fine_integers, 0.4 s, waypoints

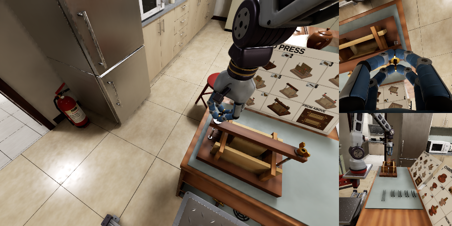R 614 211 191, 1 0 -100, 26 96 0, 0, tips 18 -8 146, 18 6 146, -18 7 146, -18 -7 146. Base. Camera 294 226 534, 55 29 -78, 47 -88 0
61365,21085,19109,4192,31073,-38,0,1827,-796,14567,1842,569,14595,-1842,689,14592,-1842,-675,14620,0,0,0

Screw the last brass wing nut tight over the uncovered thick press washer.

61361,21092,18909,4185,31118,52,26,1893,1202,13437,1842,-2388,12746,-1842,-2307,12737,-1842,2384,12665,0,9,3
